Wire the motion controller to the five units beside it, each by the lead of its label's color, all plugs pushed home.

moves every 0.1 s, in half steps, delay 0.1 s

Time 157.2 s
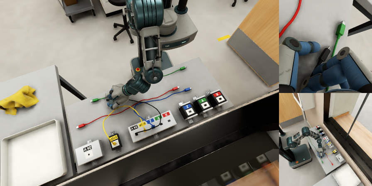C567 R450674313430571499498500600035t500472657i483500622m500526657r523500594e504574353

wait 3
Rt500514501m500491500
Rt500516499m500488498
Rt500518497m500488497
Rt500518494m500486496
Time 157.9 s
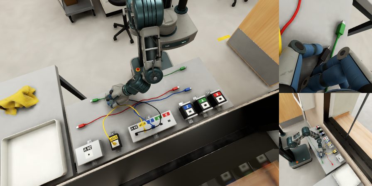C567 R450674313430571499498500600014t500485657i483500622m500519656r523500594e504574353

Rt500516493m500487495
Rt500522489m500486495
Rt500522488m500485493
Rm500483492
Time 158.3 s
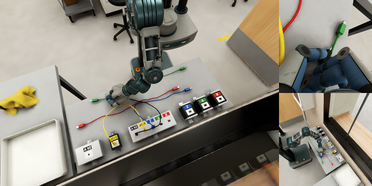C567 R450674313430571498498500600007t500492656i483500622m500518657r523500594e504574353

Rt500518489m500481491
Rm500479490
hold
hold
R498498502
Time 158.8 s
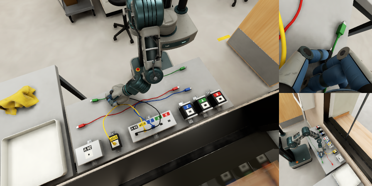C567 R450674313429571498498500600007t500495656i483500622m500521659r523500594e504574353

R498490502
R498480502
R500470500
R500466500
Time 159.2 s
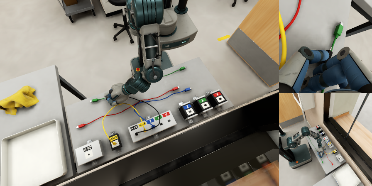C567 R450670313430571499498500600007t500497655i483500622m500523660r523500594e503572355

R500468500
R500476500
R502482500
hold
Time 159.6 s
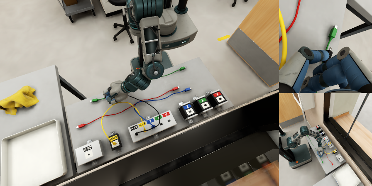C567 R450665313430571498498500600007t500497655i483500622m500523660r523500594e503569357

hold
hold
R502488496504494500500
R505472491508488499500
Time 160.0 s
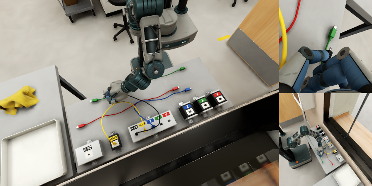C567 R450664313430571498498500600007t500497655i483500622m500523660r523500594e503568357

R509450485514478499500
R512430479522468496500
R518408472530456495500
R521392466534448497500
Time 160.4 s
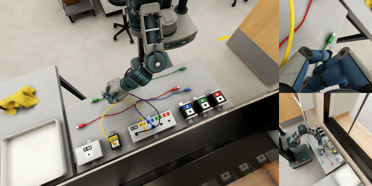C567 R453650308433573493474485595007t500497655i483500622m500523660r523500594e503559364

R521384464534442499500
R521384464536438501500
R519382464536434503500
R519382464537432507500
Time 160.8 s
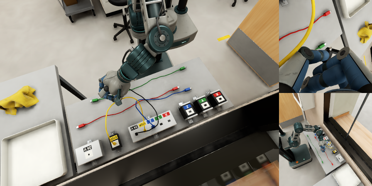C567 R457628301437576485441466573007t500497655i483500622m500523660r523500594e502552370

R517382464537430509500
R515384464537430511500
R513386465535430513500
R509390465531430513500
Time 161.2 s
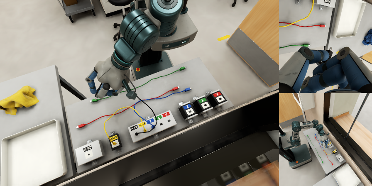C567 R461600293444578473417447518007t500497655i483500622m500523660r523500594e504547375

R497402466530430515500
R483418465528432519500
R469434467526434520500
R459448468524438520500
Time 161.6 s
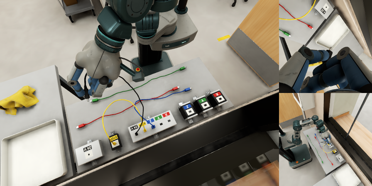C567 R459584286450579464425440473007t500497655i483500622m500523660r523500594e506546372

R453462474518448518500
R460470478514456517500
R470480485509470513500
R481488490505480508500
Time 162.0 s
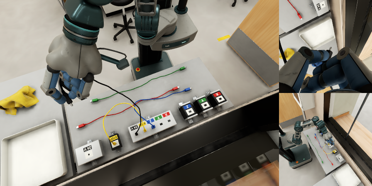C567 R450576280455578457450438440007t500497655i483500622m500523660r523500594e502548367

R491494495502490504500
hold
hold
hold
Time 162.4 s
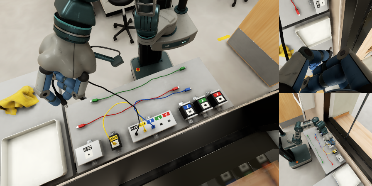C567 R449575280456578456454438437007t500497655i483500622m500523660r523500594e501548367

hold
hold
hold
hold
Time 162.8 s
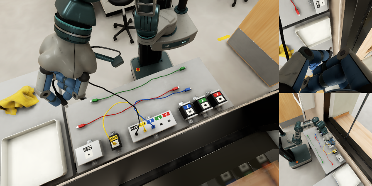C567 R449575280456578456454438437007t500497655i483500622m500523660r523500594e501548367

hold
hold
hold
hold
R498506496502494502500
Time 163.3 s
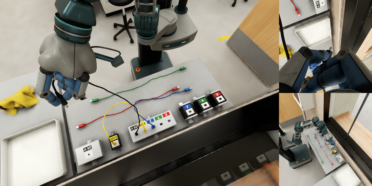C567 R449575280456578456453438437007t500497655i483500622m500523660r523500594e501548367

R493514491505486506500e479504508
R483528486509474511500e468506519
R476538480511462515500
R471552473514448521500
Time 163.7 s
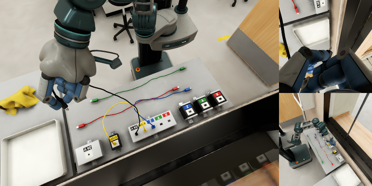C567 R447578278457578454463438431007t500497655i483500622m500523660r523500594e498548369

R469564467515438527500
R465570465515434531500
R464572463515432531500
R466574461513434533500
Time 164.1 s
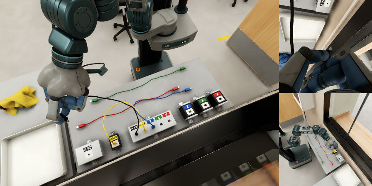C567 R440591271463576447505444417007t500497655i483500622m500523660r523500594e489550372

R468578459511438533500
R472584456509444533500
R475590452507448531500
R481596450505454528500e465550465
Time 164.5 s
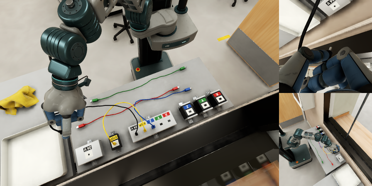C567 R434607262471574439553459425007t500497655i483500622m500523660r523500594e481556369

R483600449502460526500
R488602453502464524500
R492600457502470520500
R497596464499478516500
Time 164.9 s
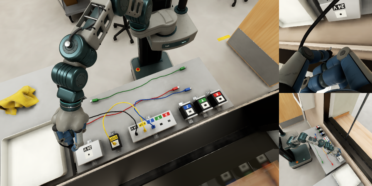C567 R431628252476571434579474444007t500497655i483500622m500523660r523500594e474567360

R497590472499486512500
R502580480
R502568484
R501552490
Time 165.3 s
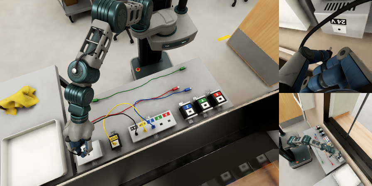C567 R431647245478570431587481454007t500497655i483500622m500523660r523500594e472577352

R503536494
R504522496
R502514498
hold
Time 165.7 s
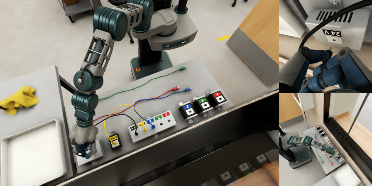C567 R431656244478569431587481453007t500497655i483500622m500523660r523500594e471581349

hold
R500500500500498500500
hold
hold
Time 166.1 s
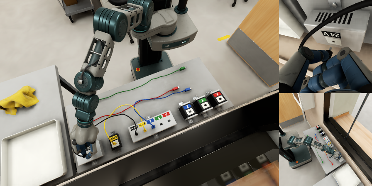C567 R431656243478569431587481454007t500497655i483500622m500523660r523500594e471582349

R500504502500502500500e500506504
R502510502500504500500
R502512502498506500500
R502510500
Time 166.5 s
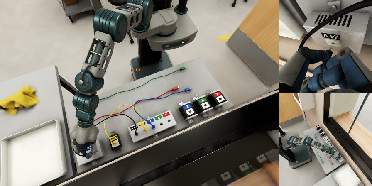C567 R431657244478569432586481453007t500497655i483500622m500523660r523500594e471583349

R502508502500502500500
R500506502500502500500
R502506500
R500506500
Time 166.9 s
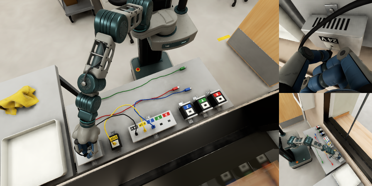C567 R431659244476569432585481451007t500497655i483500622m500523660r523500594e472583349

R500504500
R500502500
hold
hold
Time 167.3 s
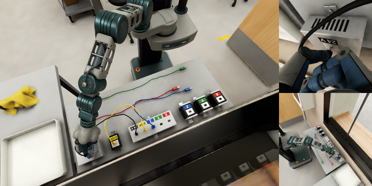C567 R431660244476569431585481451007t500497655i483500622m500523660r523500594e472583349

R500506500
R500510498
R500514498
R500516498
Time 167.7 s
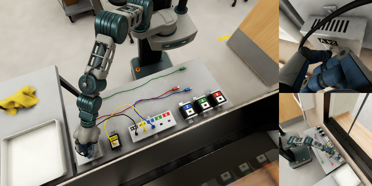C567 R431660244476568431585481451007t500498655i483500622m500523660r523500594e472584348

R498520500
R498520498
R498524498
R500526498
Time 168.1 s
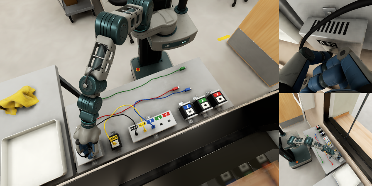C567 R431661243476568431585480451006t500500653i483500622m500525660r523500594e472585348

R500530498
R500530498
hold
hold
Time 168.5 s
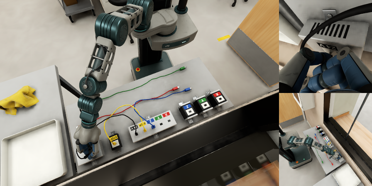C567 R430663243476567430585480451005t500503651i483500622m500527661r523500594e471586347

hold
R500516498
R500508500
R500504500
R498502500
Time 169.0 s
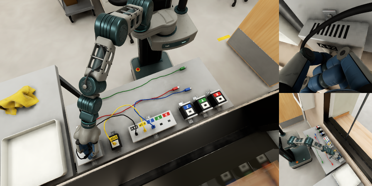C567 R431663243476568431585480451005t500502652i483500622m500526661r523500594e471586348

R498502498502500500500
hold
hold
Rt500493503m500495496
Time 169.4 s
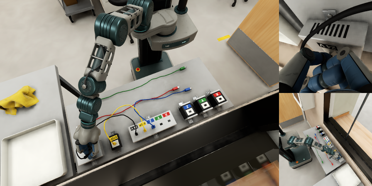C567 R431663243476569431585481451005t500502652i483500622m500526661r523500594e471586348

Rt500488499m500508498
Rt500488499
Rt500488498m500508498
Rt500480504m500500498
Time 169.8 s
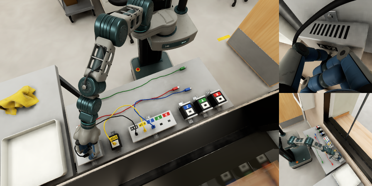C567 R430663243476569432585481451024t500490651i483500622m500533658r523500594e471586347

R500500502t500483506m500496499
hold
Rt500492504
Rt500490505
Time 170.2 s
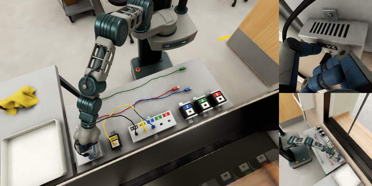C567 R431662243476569431585481451035t500475656i483500622m500529657r523500594e471586347

Rt500487506
Rt500486506
hold
Rt500492502
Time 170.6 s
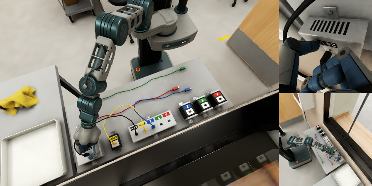C567 R431661243476568431585481451041t500469660i483500622m500529657r523500594e472585347

R496512500502504498500t500496499
R508510495506514501500t500499496
R519506488511524507500t500501495
R525498488513528509500t500504495
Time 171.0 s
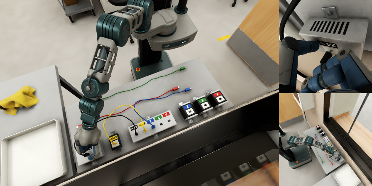C567 R432662242468570436581485443040t500469656i483500622m500529657r523500594e476585344

R517486488513530511500t500507497
R503474494511532511500t500503502
R502472496511530511500t500499503
R500472498509522509500t500497503
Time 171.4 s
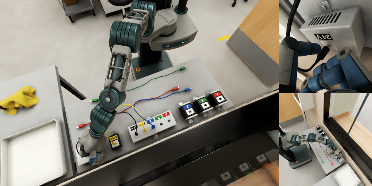C567 R434659241453572449570495429035t500474655i483500622m500529657r523500594e485585338

R500478500507514505500
R498488500504508504500t500499501
R498496500
hold
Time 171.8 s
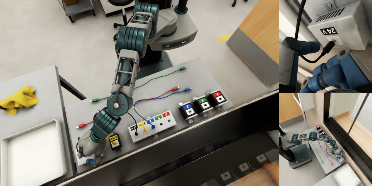C567 R433655241446572456563500423038t500472657i483500622m500529657r523500594e491586333

hold
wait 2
Rt500514501m500492501
hold
Rt500514499m500492501
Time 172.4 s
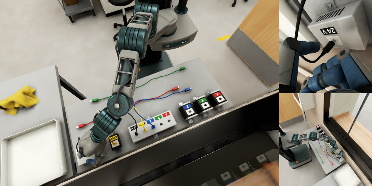C567 R433655241446572456563500423034t500475658i483500622m500527658r523500594e491586333

Rt500507499m500490500
Rt500507498m500489498
Rt500506498m500488496
Rm500490496
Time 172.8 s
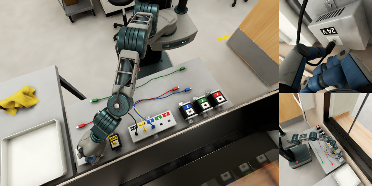C567 R433655241446572456563500423005t500490657i483500622m500514658r523500594e491586333

Rt500502500m500489496
Rt500500501m500487495
Rt500498501m500487495
Rt500498500m500485493
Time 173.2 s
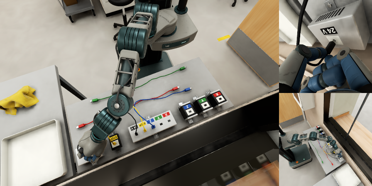C567 R433655241446572456563500423001t500489658i483500622m500509657r523500594e491586333

Rt500500498m500485492
R500502500t500503496m500489492
hold
R500502500
